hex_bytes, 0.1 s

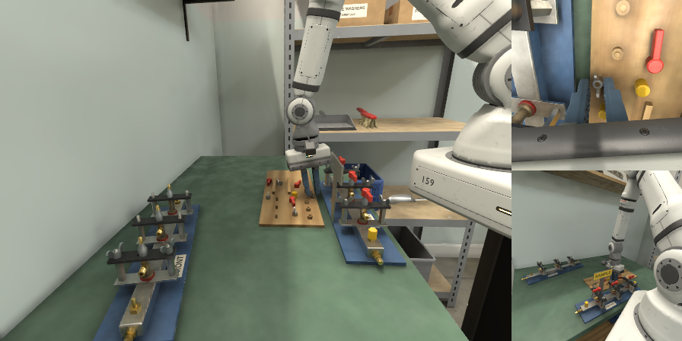R 149 290 692, 16 99 1, -99 16 -4, 15. Base. Camera 320, -1 31 95, 100 3 0

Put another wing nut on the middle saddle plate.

7FF800808800800800FF6800800800
